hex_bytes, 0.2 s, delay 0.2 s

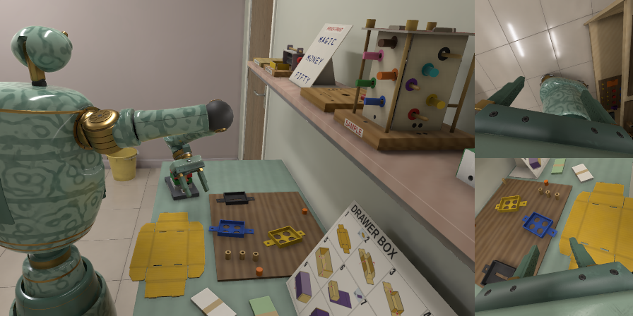R -117 560 999, 43 71 -56, -79 0 -62, 60. L -626 757 1297, 0 100 0, 92 0 -38, 110. Base. Camera 1482, 2 40 92, 100 -4 0

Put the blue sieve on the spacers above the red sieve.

8887439146AA7F39404BF800800800800800800000800800800
